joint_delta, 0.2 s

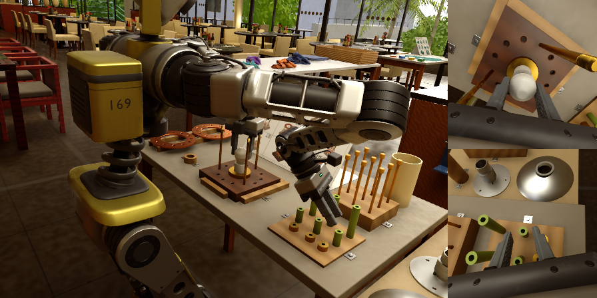R joints 96 59 -132 130 -136 94 -30, 343 -361 844, 24 -59 -77, -93 -37 -1, 35. L joints 90 17 -105 106 -94 76 -71, 362 12 865, 0 0 -100, 34 -94 0, 44. Torso joints 399. Base. Camera -325 -745 1297, 58 72 -38, 79 -61 7

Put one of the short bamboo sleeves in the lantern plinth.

R498504502498497498495500 L508500500502507500218496 T496 B500500500
